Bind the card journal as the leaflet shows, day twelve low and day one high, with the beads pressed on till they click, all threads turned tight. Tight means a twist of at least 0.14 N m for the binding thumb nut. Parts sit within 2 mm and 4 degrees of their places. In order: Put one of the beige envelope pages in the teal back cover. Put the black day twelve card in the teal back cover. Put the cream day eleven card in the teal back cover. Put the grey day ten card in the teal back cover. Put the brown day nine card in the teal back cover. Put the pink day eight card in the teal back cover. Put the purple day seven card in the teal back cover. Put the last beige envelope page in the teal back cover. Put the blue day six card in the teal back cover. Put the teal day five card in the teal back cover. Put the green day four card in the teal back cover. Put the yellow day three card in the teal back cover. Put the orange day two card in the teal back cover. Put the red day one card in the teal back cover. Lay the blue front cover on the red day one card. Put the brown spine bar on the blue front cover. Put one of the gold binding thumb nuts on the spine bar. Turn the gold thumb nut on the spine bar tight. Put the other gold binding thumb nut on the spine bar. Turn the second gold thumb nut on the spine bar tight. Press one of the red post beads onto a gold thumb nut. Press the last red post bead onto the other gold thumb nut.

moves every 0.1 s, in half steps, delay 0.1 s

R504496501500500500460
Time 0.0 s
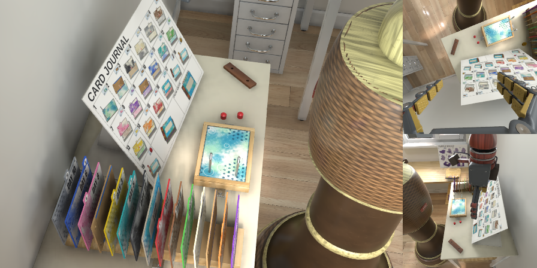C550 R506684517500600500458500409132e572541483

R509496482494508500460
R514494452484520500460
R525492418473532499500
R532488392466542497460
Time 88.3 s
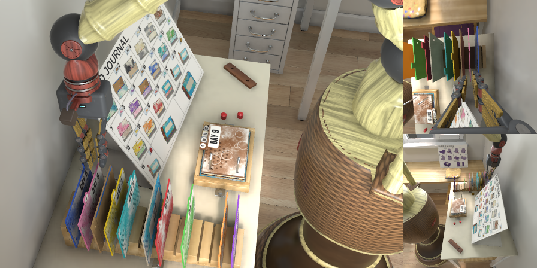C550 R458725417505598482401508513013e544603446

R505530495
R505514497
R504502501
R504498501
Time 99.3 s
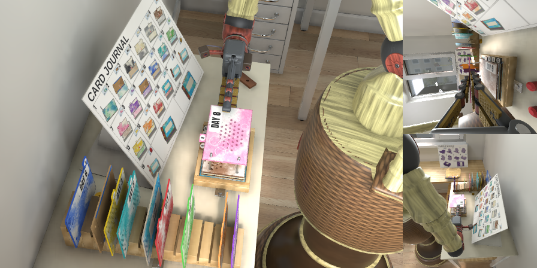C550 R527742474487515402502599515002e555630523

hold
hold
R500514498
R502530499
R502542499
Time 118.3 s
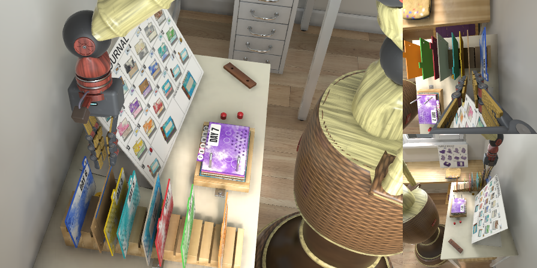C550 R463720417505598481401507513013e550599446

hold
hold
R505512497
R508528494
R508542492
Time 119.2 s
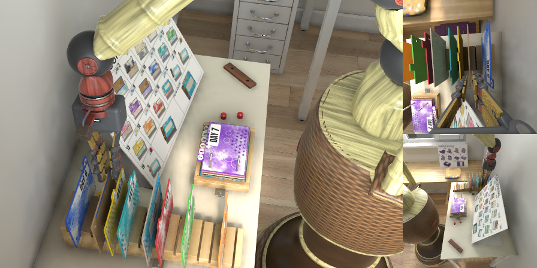C550 R464730416505598481401508513013e546603445

R504498501
R504496501500500500487
hold
hold
hold
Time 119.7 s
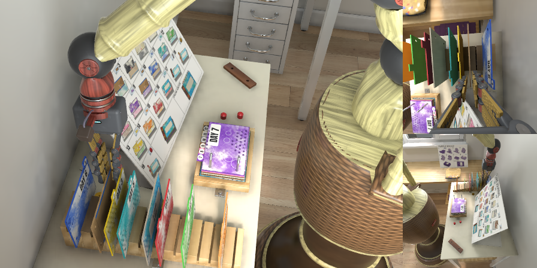C550 R464731416505598481401508513013e546603445

hold
hold
hold
hold
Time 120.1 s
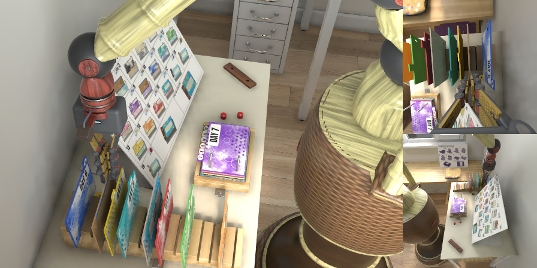C550 R464731416505598481401507513002e546603445

hold
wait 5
R502472507
R500448515
R501416527500500502500
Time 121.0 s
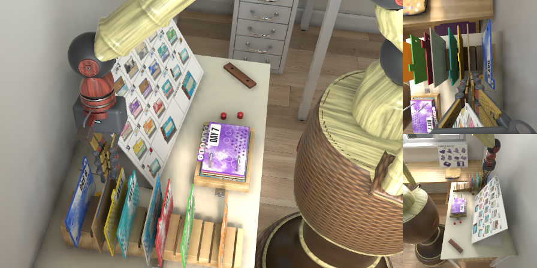C550 R464728416505598481401507513002e548601446

R503400538
R507388547501500502500
R514392551501500502500
R535410556501500504500
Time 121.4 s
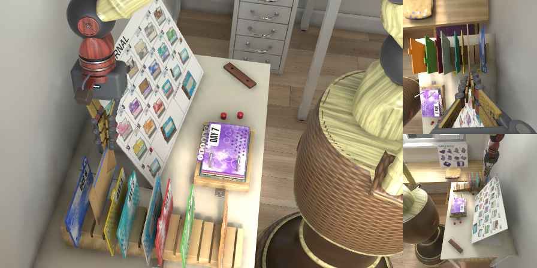C550 R465708424503598482401505513002e558592451

R561436561
R587460564501500502500
R603478566501500502500
R609498567501500502500
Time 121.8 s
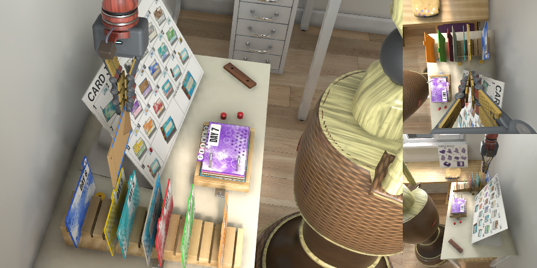C550 R478696437500598482401502513002e577582456

R609512567501500502500
R604530568
R601542567
R601550567
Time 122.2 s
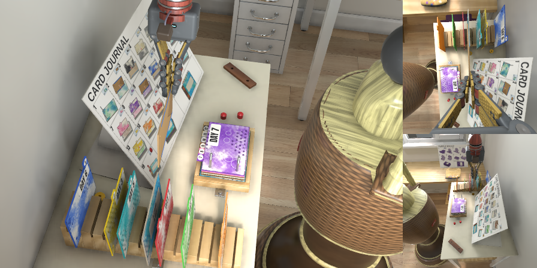C550 R500700451497598482401500514002e593578460

R600550569
R595554566
R585560563
R568570557
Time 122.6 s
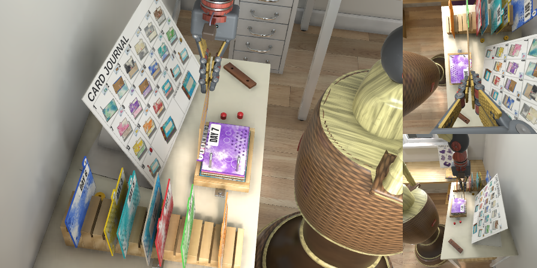C550 R519712464497598481401500513002e601577463

R553576551
R537572540
R526562529502498500500
R516542519
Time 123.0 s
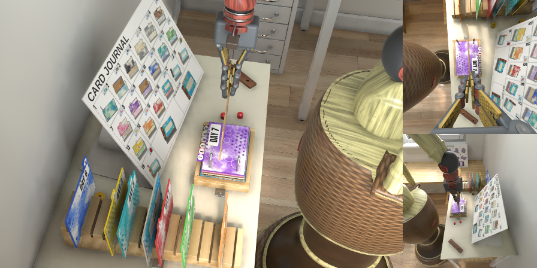C550 R529727474498598481401500513002e595580467

R510524509502500500510
R504508501502500500507
hold
R502498500
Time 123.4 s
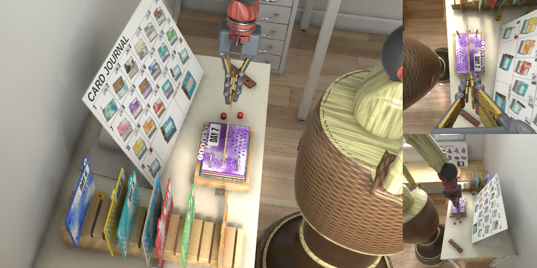C550 R530732475498598482401500513007e593582467

hold
hold
R503498503496500501500
R505504503477500502500
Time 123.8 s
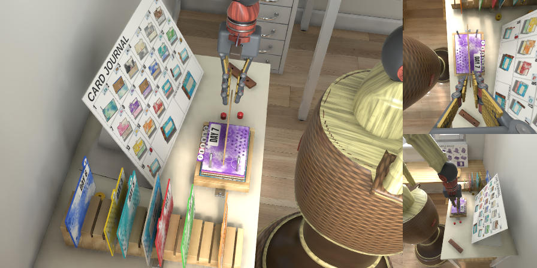C550 R530732475498598482401500513013e592582468

R505512505451502504500
R504520507430502507500
R502520509418502512500
R500518506416502514500
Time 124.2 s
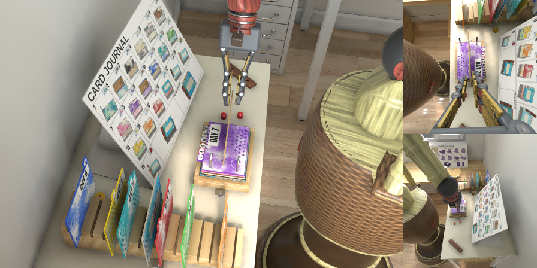C550 R530735476494585448401501513013e581591486

R501516504420502513500
R503516503425500512500
R505514505427500510500
R505514505430500509500
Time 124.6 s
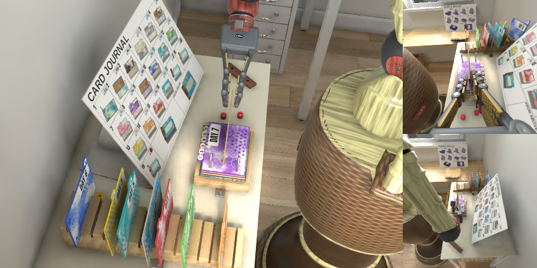C550 R530739478489544411401500513013e566616513

R503512505438502507500
R503508503451502506500
R504504501468502504500
R502502499483500504487
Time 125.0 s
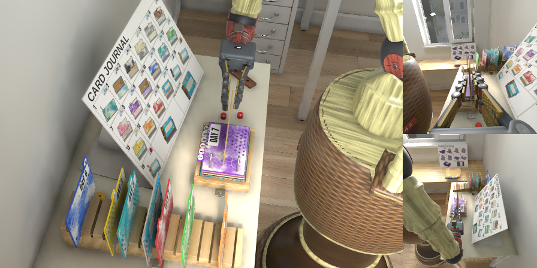C550 R530742480487505401401500513013e559639527

R501498496493500502500
hold
hold
hold
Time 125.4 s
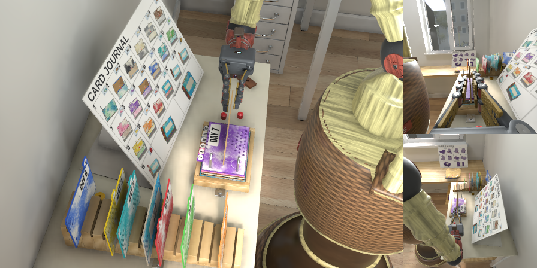C550 R531742479487500401401499513006e558641527

hold
hold
hold
hold
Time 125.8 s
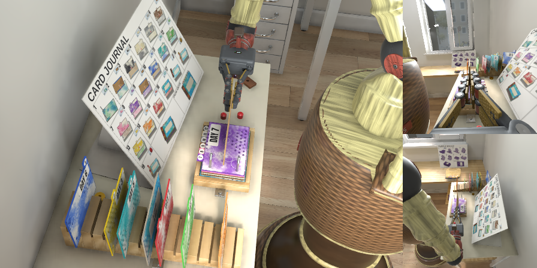C550 R530742479487500401401499513002e558641527

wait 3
R501498496
hold
hold
R500492498500500485500
R499484498500500469500
R499480498499502446500
R499482498498502427500
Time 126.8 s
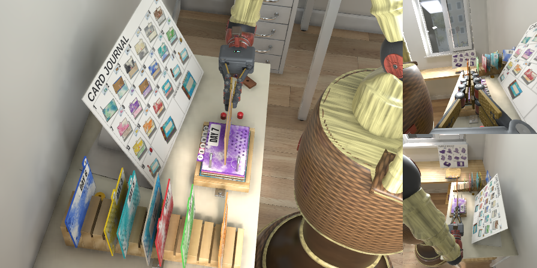C550 R530740479487501401402514513002e558638526

R496486499497504415500
R496488499496506410500
R496488499497508408500
R497488497497508408500
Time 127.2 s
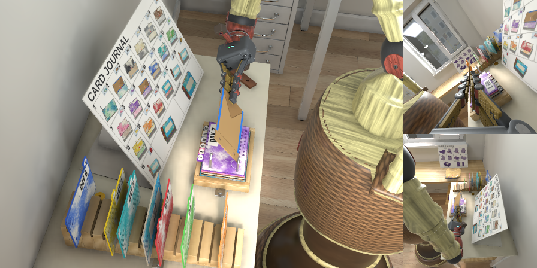C550 R529738479486507401429569515002e559632525

R497488497496510410500
R497490497497510415500
R497492489499508432500
R497498481498506450500
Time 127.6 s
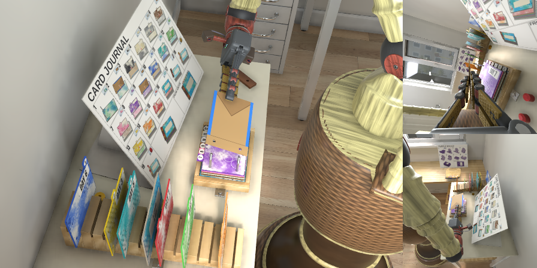C550 R528736479486513402485598515002e559627523

R496502474499504473500
R498502477
R500500485
Re502504492
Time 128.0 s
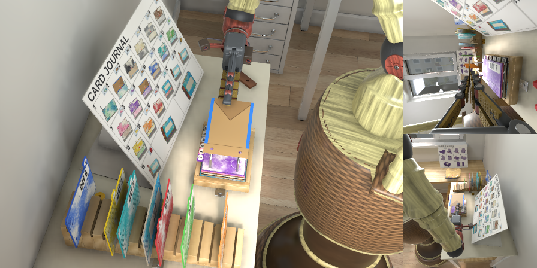C550 R527737474487515402502599515002e557626521

hold
hold
hold
hold
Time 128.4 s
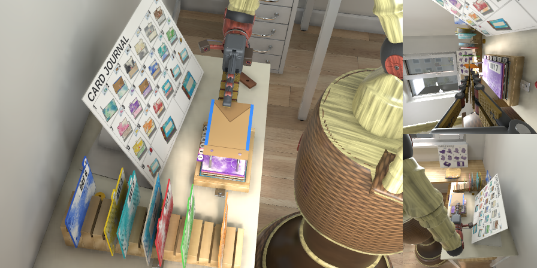C550 R527737474487515402501599515002e557627521

hold
R502498499
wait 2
R500500498
R500504498
R500510498
R502516499
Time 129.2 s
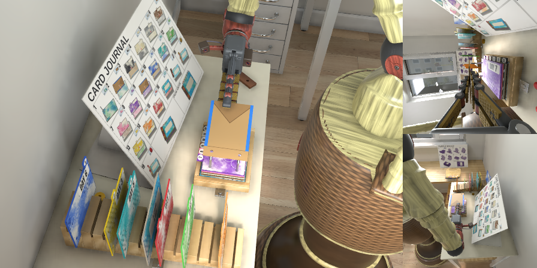C550 R527738474487515402501599515002e557628521

R502518499
R502514499500502498500
R502506499
hold
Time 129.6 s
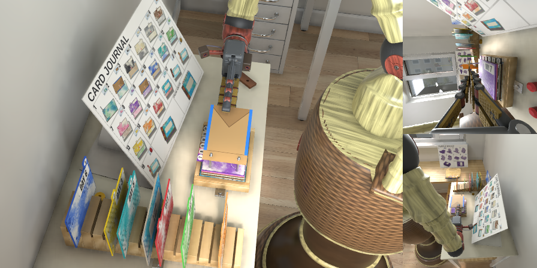C550 R527742474486515402502599515002e556631522

R500498498
R500498498
R500500498
R502518499
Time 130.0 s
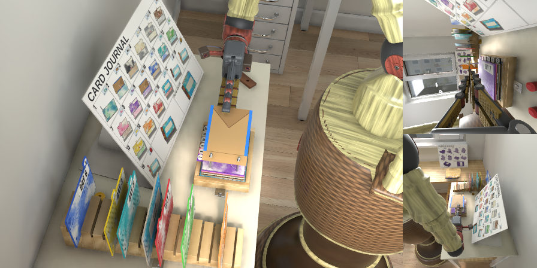C550 R527742474486515402502599515002e556631522

R502540499
R502544499
R500534498502500500510
R502518499502500500507
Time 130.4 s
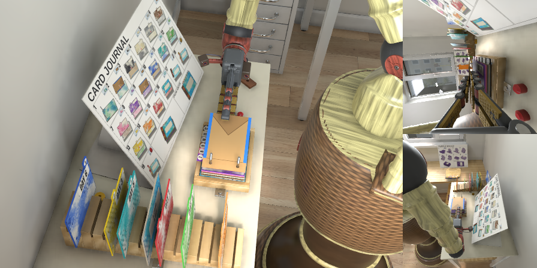C550 R527750474486515402502599515002e553638525

hold
hold
hold
hold
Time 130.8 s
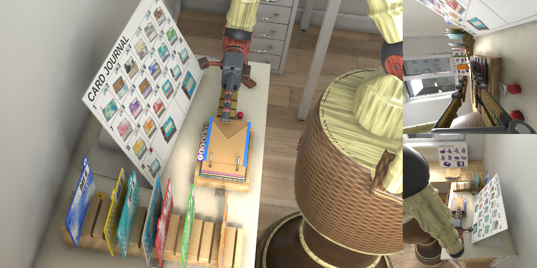C550 R527751474486515402502599515013e553639525

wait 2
R503498513
R503498528
R506496541
R504494540503498503500
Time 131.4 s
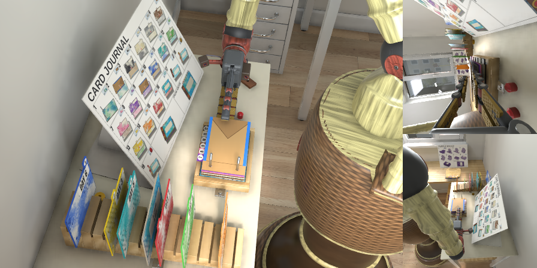C550 R528751478486515402502599515013e555640528

R489482510515496512500
R470466472529492524500
R452448438544484536500
R439438424556476541500
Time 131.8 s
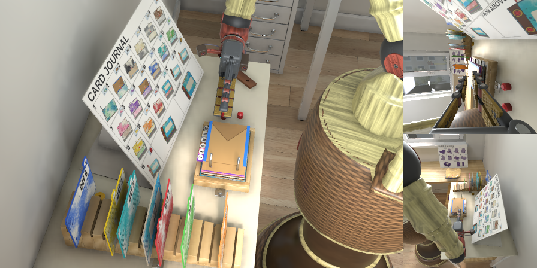C550 R524747478488527405490595529013e556625517

R432432421561470544500
R431432422561464544500
R431432422560458540500
R429432424557454535500
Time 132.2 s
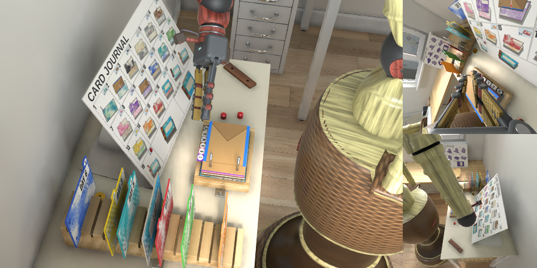C550 R509734461494563422453567558013e563598486

R422436424556452533500
R416444427555448528500
R409454427554444524500
R405462428551440517500
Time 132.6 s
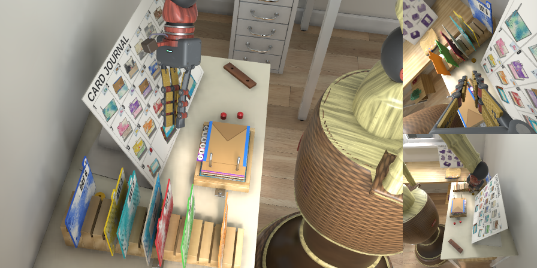C550 R493722444501588453421529554013e567589464

R403466428548440512500
R400468429546444508500
R400472431538454504500
R401480433527468501500
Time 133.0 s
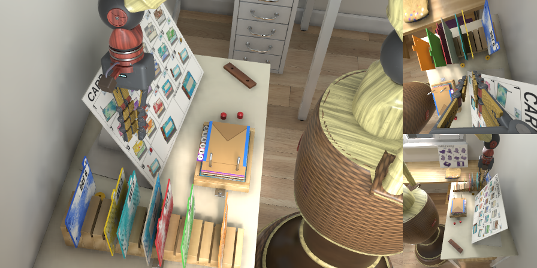C550 R472716429507599489403509523013e555595448

R409494444512482501500
R423508455504494501500
R449516473
R474518487
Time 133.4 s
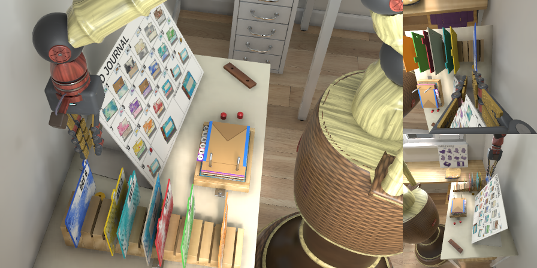C550 R453716417508600500401508513013e542607440

R492510498
hold
hold
hold
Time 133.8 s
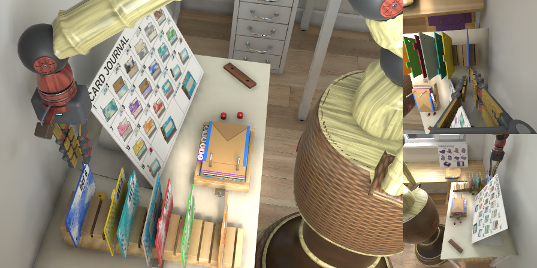C550 R450718416508600499401508513013e540608440

hold
R503498503
R505496505
hold
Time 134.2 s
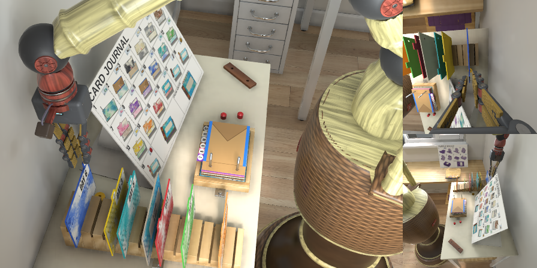C550 R450718416508600499401508513013e540608440

hold
hold
R506512501
R508528500
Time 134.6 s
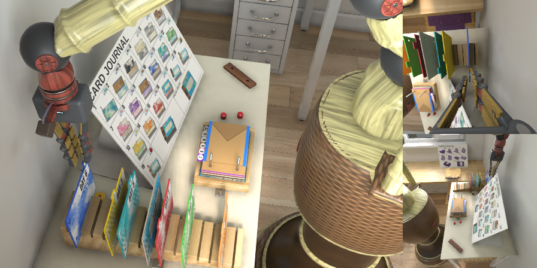C550 R451718417507600499401508513013e540608440

R510540501
R508540500
R508530502
R504516501
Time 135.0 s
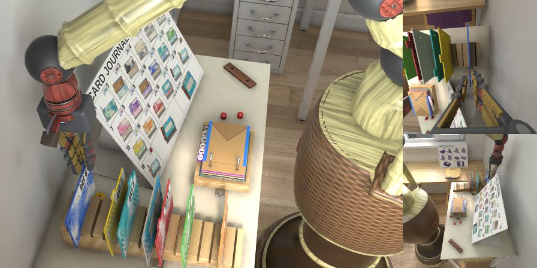C550 R452727417508600499401508513013e538611439

hold
hold
R504496501500500500487
hold
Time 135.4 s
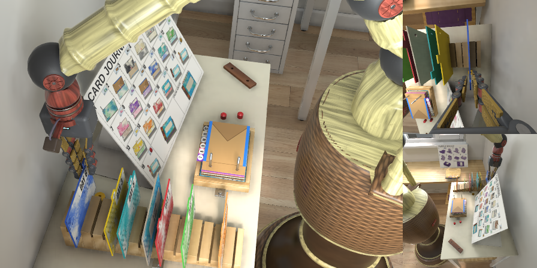C550 R452728417508600499401508513013e538611439

hold
hold
hold
hold
hold
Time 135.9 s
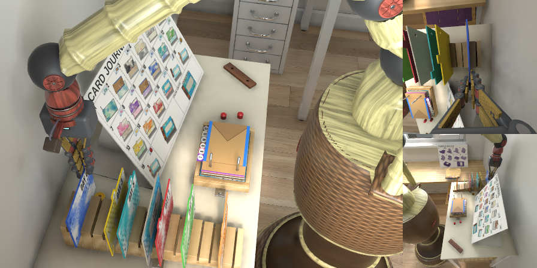C550 R452729417508600499401508513002e538611439

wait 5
R504494501
hold
hold
hold
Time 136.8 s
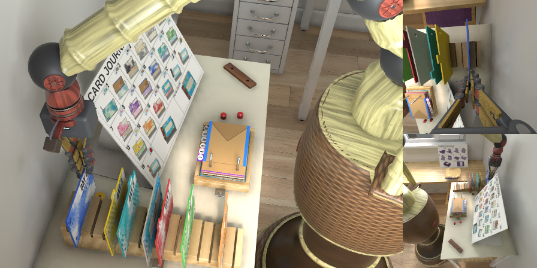C550 R452728417508600499401508513002e538611439

R505472505
R509448513
R521420522
R538408530
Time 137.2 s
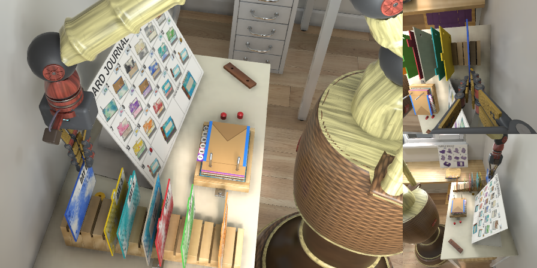C550 R454720419508600499401508513002e542606441

R551396536
R562400541500500500500
R575420546501500502500
R587444553501500502500
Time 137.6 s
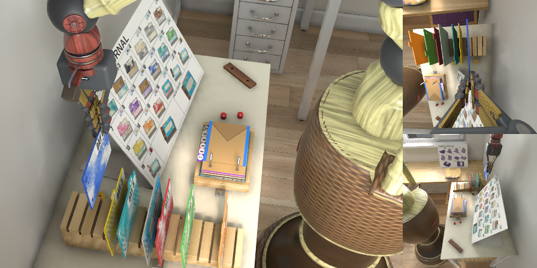C550 R466701427505600499401506513002e558592447

R600470561501498502500
R607486567501498504500
R610504570501500504500
R608512569501500504500
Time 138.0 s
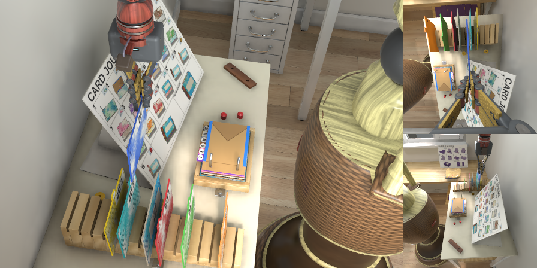C550 R487698440501600499401501513002e579581453

R604524568
R602532569502500500500
R600540569
R600542569
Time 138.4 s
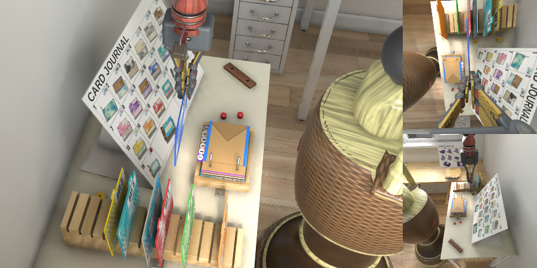C550 R508705454500600499401500513002e595577458

R592548567
R581556564
R564568558
R549574552
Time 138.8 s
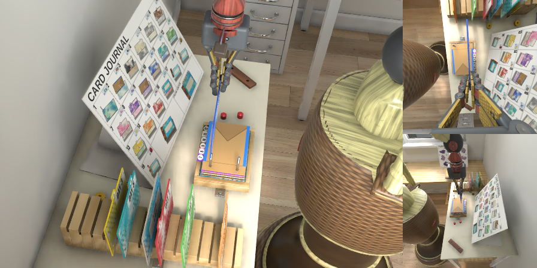C550 R524717467500600499401500513002e601578461

R537570542
R527556532
R516538519
R509522506501500502510
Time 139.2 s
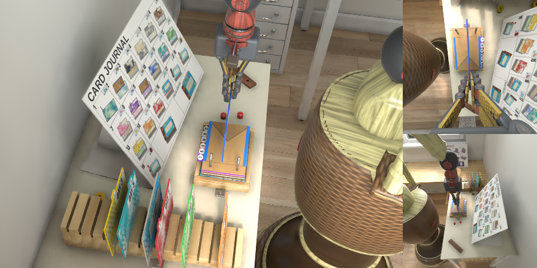C550 R530730474500600499401500513002e595580463

R504508501501500502507
hold
hold
hold
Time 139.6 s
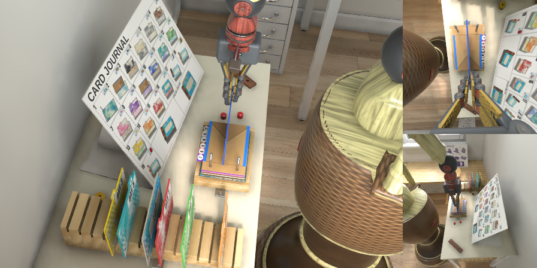C550 R530731474499600500401499513011e595581463

hold
R504500501496500499500
R505504503479500501500
R505510505460500504500
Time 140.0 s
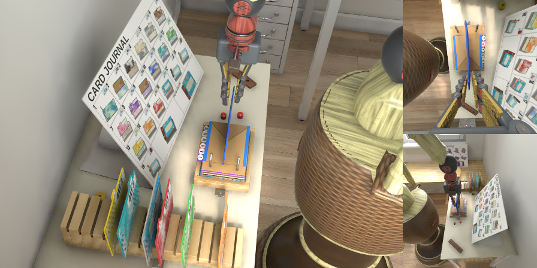C550 R530732474500600494401500513013e594581464

R504514509442502508500
R504516509432502509500
R502516507425500510500
R500514506421500511500
